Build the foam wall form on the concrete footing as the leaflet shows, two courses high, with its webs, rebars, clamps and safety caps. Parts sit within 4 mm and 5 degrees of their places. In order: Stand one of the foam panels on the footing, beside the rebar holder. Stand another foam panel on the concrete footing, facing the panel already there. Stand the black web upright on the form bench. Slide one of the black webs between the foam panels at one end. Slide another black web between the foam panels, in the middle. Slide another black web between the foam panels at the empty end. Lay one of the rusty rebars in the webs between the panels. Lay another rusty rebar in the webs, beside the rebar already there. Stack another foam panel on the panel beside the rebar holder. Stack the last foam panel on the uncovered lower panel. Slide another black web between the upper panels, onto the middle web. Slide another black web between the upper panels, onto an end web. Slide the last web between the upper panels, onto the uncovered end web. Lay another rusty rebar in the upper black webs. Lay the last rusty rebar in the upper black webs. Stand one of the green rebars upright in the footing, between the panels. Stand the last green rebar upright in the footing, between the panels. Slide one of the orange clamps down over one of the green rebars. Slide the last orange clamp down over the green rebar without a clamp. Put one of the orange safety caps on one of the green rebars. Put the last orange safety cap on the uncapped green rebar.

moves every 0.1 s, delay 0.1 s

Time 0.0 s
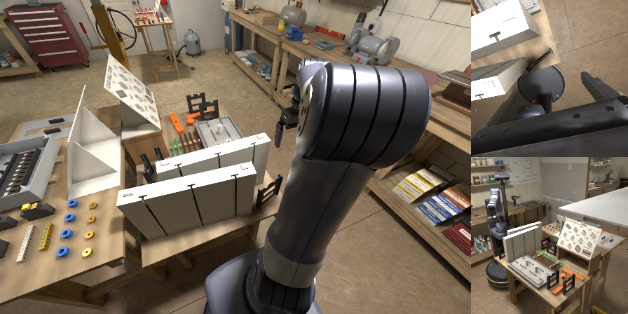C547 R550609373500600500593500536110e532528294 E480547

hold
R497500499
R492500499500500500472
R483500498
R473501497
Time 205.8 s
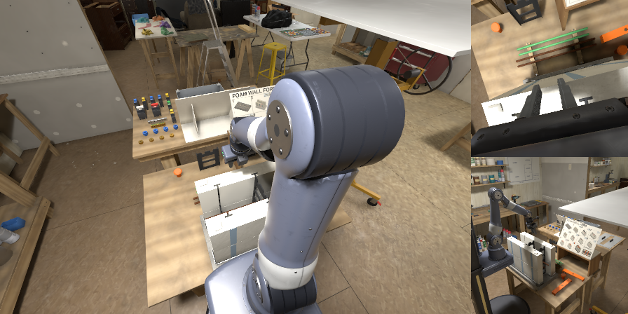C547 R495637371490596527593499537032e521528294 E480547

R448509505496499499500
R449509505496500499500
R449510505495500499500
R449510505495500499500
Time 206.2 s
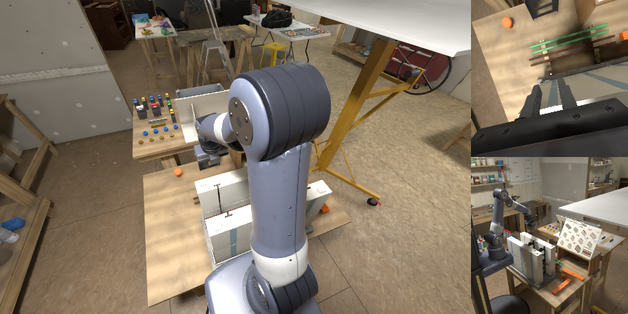C547 R472641373492598521593499538032e509533305 E480547

R449510505496500500500
R450511504496500500500
R451512504496499499500
R450513505496499499500
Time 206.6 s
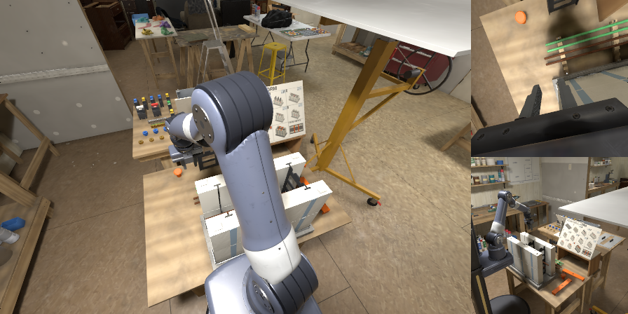C547 R450646375494599514593500537032e495542314 E480547

R450514505496500499500
R451515504496500499500
R452516504497500499500
R453518505497500500500
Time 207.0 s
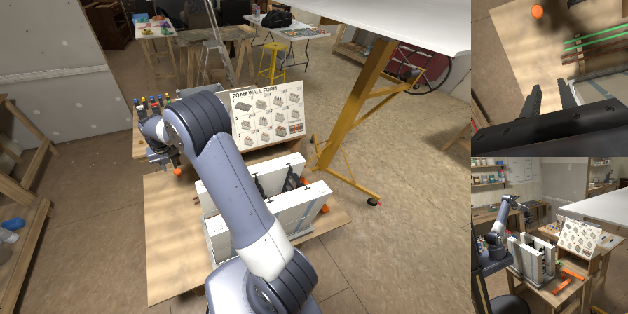C547 R427653377497600508593500538032e480555321 E480547

R454521504497500500500
R457525504497500499500
R462528503497500499500
R473530502
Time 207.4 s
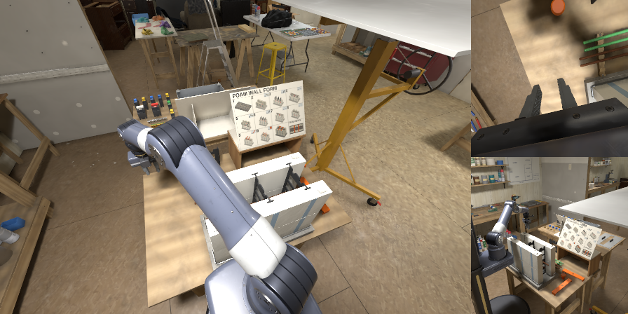C547 R410662379499600503593500538032e469570326 E480547

R484529501499499501500
R493521501
R498513501499500500500
R501505500
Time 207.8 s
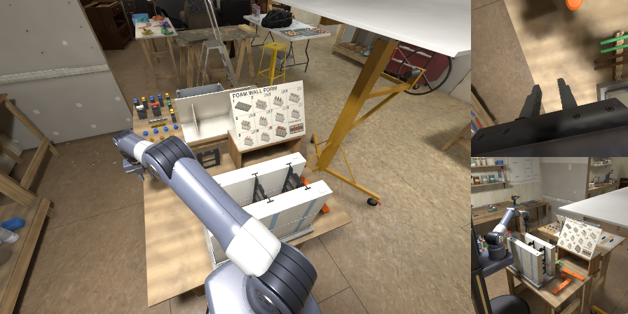C547 R401675379500600500592500538032e462586329 E480547

hold
hold
hold
hold
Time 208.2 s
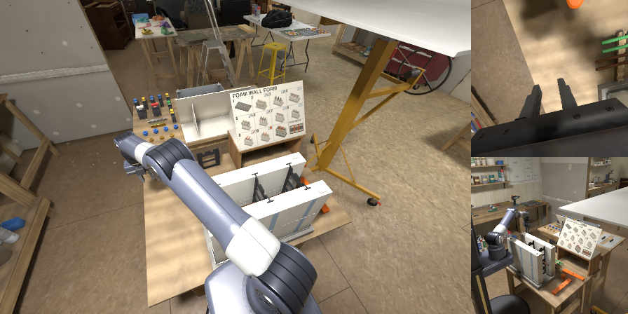C547 R401676379500600500592500538032e462586329 E480547

hold
R502498499
hold
R502498499
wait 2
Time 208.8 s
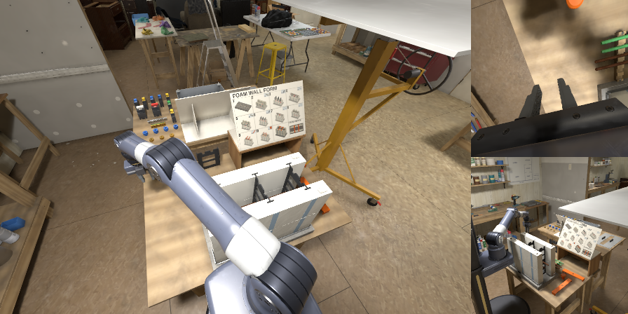C547 R401676379500600500592500538032e462586329 E480547

hold
B499502499
B497506495
B495512489
B492520483
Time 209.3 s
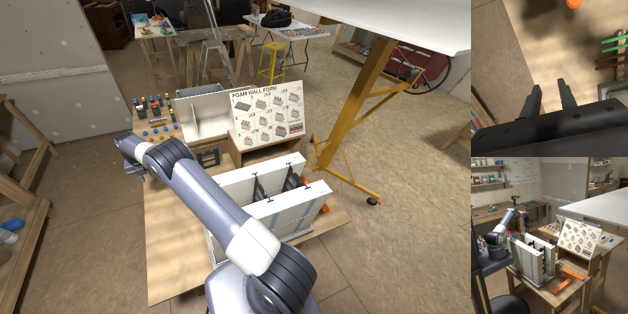C547 R401676379500600500592500538032e462586328 E480547

B489527478
B486532473
B483538468
B481544463
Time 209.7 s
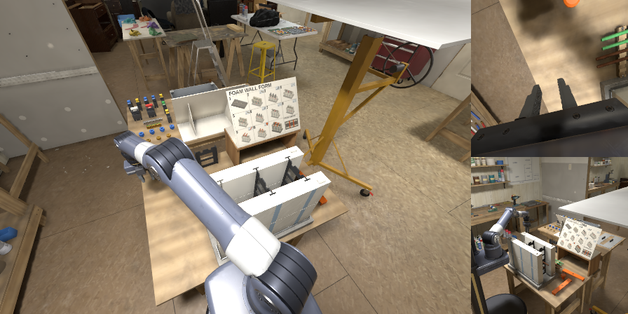C547 R401676379500600500592500538032e461585328 E480547

B480549459
B479553455
B478556453
B476560450
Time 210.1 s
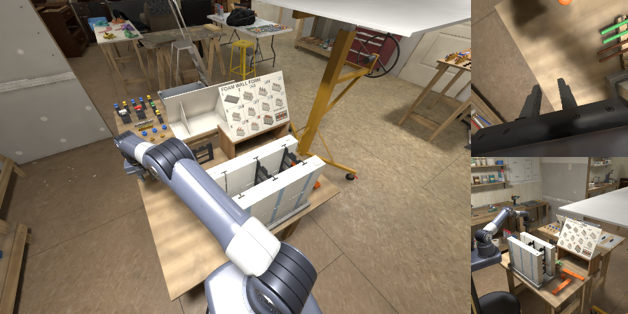C547 R401676379500600500592500538032e461586328 E480547

B475563448
B474564446
B474566445
B474567445
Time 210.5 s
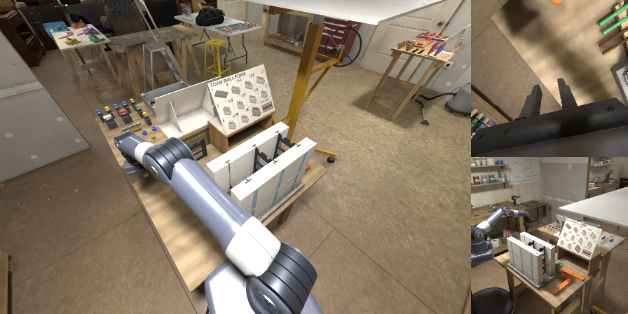C547 R401676379500600500592500538032e461586328 E480547

B474565446
B474565445
R501499499 B475562448
B476560450
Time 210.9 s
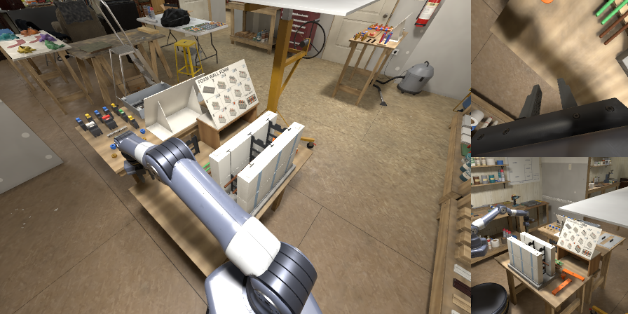C547 R401676379500600500592500538032e461586328 E480547

B477557452
B479553456
B480548460
B482544463
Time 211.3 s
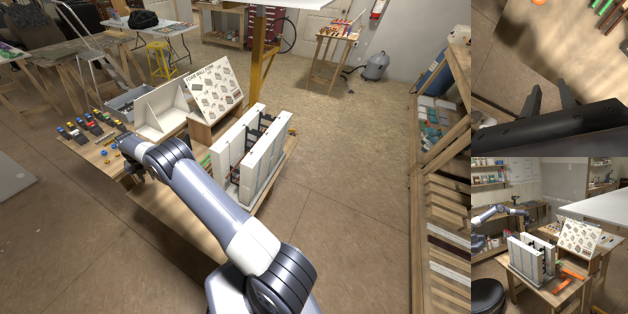C547 R401676379500600500592500538032e462586328 E480547

B484539467
B486533472
B489526478
B492519484
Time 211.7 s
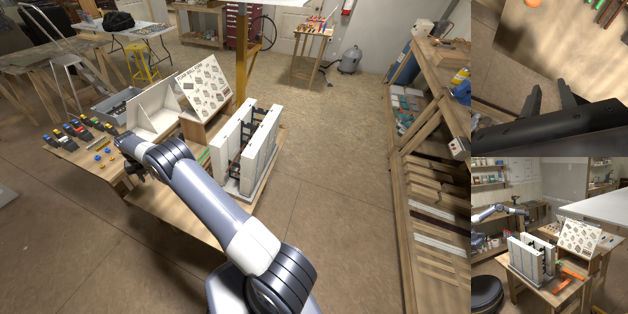C547 R401676379500600500592500538032e462585329 E480547

B494513489
hold
hold
hold
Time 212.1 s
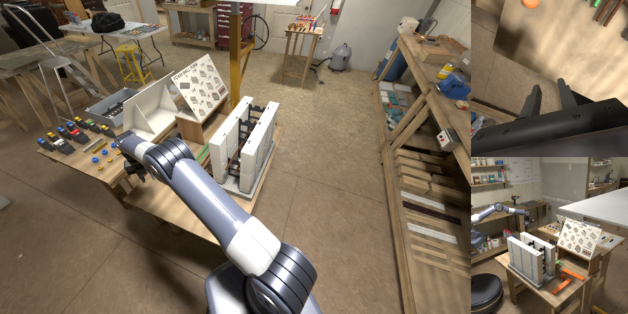C547 R401676379500600500592500538032e463585329 E480547

hold
hold
B500501499
B501505495
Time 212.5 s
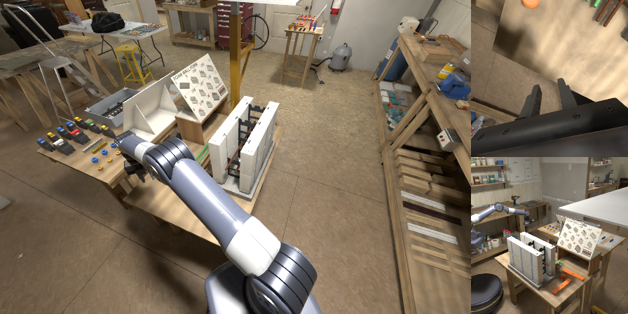C547 R401676379500600500592500538032e462586329 E480547

B503513489
B506521483
B508529476
B510536469
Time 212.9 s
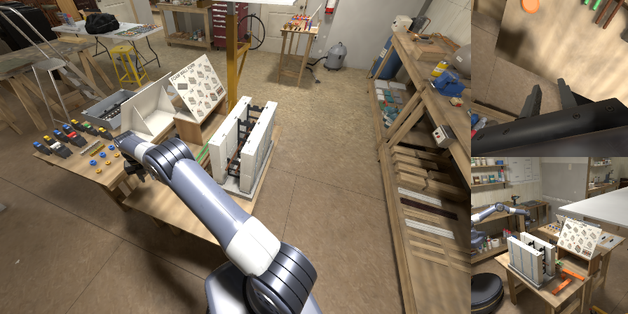C547 R401676379500600500592500538032e461586330 E480547

B512542463
R501499500 B514548458
B515553454
B517558450
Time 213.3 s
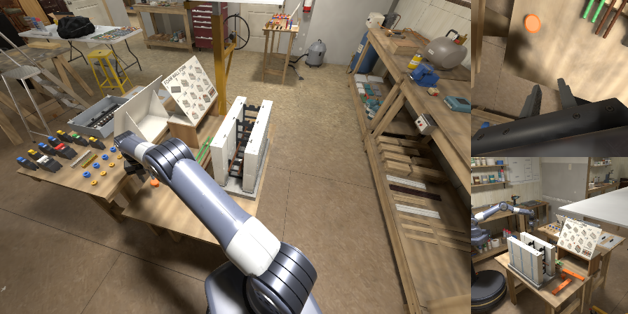C547 R401676379500600500592500538032e460586330 E480547

B518562447
B519564445
B520566442
B520567443
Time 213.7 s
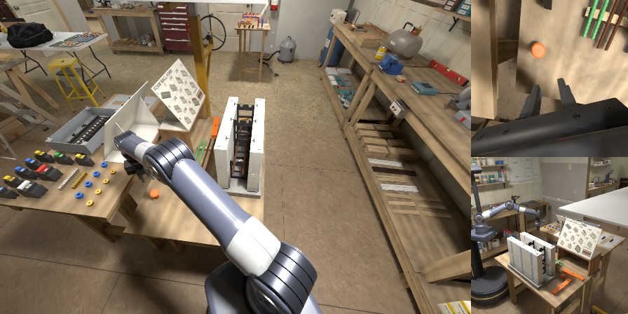C547 R401676379500600500592500538032e460586330 E480547

B520567442
B520566443
B519563446
B517559449
